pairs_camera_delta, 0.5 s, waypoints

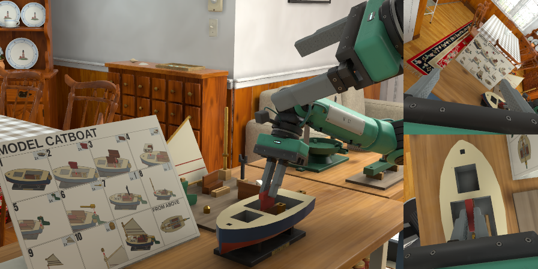R 148 124 1266, -30 94 -13, -77 -16 62, 12. L 111 -74 669, -75 29 59, 34 -60 73, 110. Camera 527, 2 -97 -23

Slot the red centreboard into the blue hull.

R: position x=+0 y=+20 z=+5 rotation rx=+0.1 ry=+0.1 rz=-0.1 grip=-12 | L: position x=-1 y=+0 z=+0 rotation rx=+0.0 ry=+0.0 rz=+0.0
